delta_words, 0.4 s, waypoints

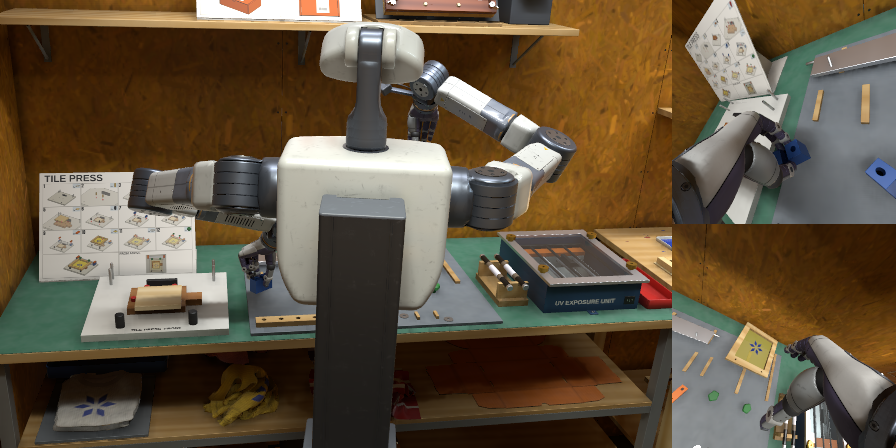R 217 463 1762, 0 100 0, 5 0 100, 96, tips 15 -12 123, 21 106 124, 4 106 125, -13 107 122, -28 104 102. L -167 797 1663, 1 100 0, 77 -1 -64, 19, tips 15 -28 124, 24 -61 125, 7 -62 125, -10 -42 56, -22 -42 51. Base. Camera 869, 1 36 93, 100 -4 0

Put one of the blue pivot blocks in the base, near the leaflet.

R away 1 L left 92 up 38 away 15 ccw 12 close 14t502479493i498512496m499509496r500498499l500500500 B500500500
